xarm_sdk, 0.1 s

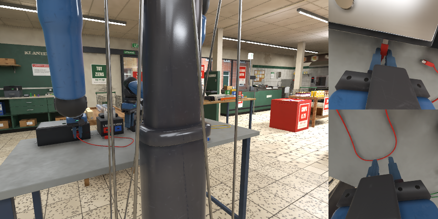R 452 -71 98, 7 7 -100, 71 -71 0, 28. L 584 181 44, 34 0 -94, 0 -100 -1, 16. Base. Camera -471 221 320, 86 -48 -15, -49 -87 -1
right.set_servo_cartesian([451.6, -70.6, 97.9, 180.0, -5.7, 45.1])
right.set_gripper_position(252)
left.set_servo_cartesian([584.5, 181.3, 43.8, -179.7, -20.0, -0.1])
left.set_gripper_position(143)
base.move(0.0, 0.0, 0.0)

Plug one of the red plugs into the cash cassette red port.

right.set_servo_cartesian([451.6, -70.3, 98.1, 180.0, -5.7, 45.1])
left.set_servo_cartesian([587.7, 180.7, 43.5, -179.8, -20.1, -0.2])
left.set_gripper_position(3)
base.move(-0.2, -0.1, 0.0)
